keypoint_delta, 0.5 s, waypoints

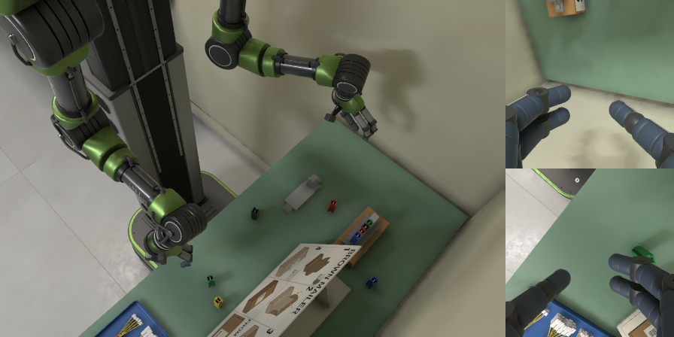R -182 1116 387, 7 100 0, 100 -7 4, 35, tips 0 -27 145, 12 26 147, -12 26 147. L 332 1002 734, 48 84 -24, -46 48 75, 36, tips 0 27 145, 12 -26 146, -12 -26 146. Base. Camera 2019, 2 86 51, 100 -2 0

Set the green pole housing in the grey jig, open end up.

R499500500496500501505499501t500500500i500500499m500500499 L499500500499501504503497498t500500500i500500500m500500500 B573545500
